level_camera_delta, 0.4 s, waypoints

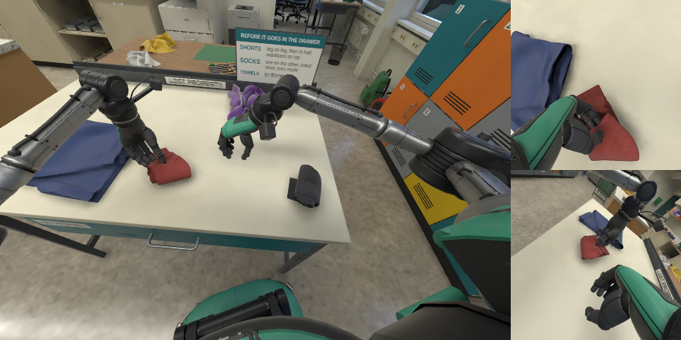R -34 366 339, 1 100 -1, -98 1 19, 28, tips 15 25 124, 21 68 126, 4 68 126, -13 69 122, -27 70 109. L -261 405 343, 48 79 -38, 61 -61 -50, 10, tips 15 -38 123, 21 -62 125, 4 -63 125, -12 -59 122, -27 -61 109. Base. Head -17 41. Camera 1226, 5 79 62, 100 -6 0

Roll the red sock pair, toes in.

R500500500500500500499t500501501i500500500r500500500l500500500 L491498507501500503532t500521501i500485500m500486500r499482500l499485501
